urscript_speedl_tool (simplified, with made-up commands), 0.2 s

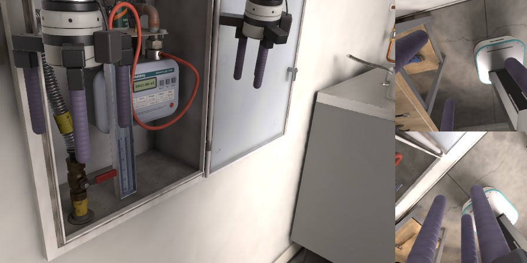R 120 175 719, -3 97 24, 63 -17 76, 40. L -147 190 430, 0 100 0, 68 0 73, 116. Camera 1236, 2 39 92, 100 -4 0

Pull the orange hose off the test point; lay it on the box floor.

right: speedl(in_tool([0.095, -0.091, -0.044, -0.44, 0.51, -0.14]), a=5)
right: rq_move(167)
left: speedl(in_tool([0.000, 0.000, 0.000, 0.00, 0.00, 0.00]), a=5)
left: rq_move(0)
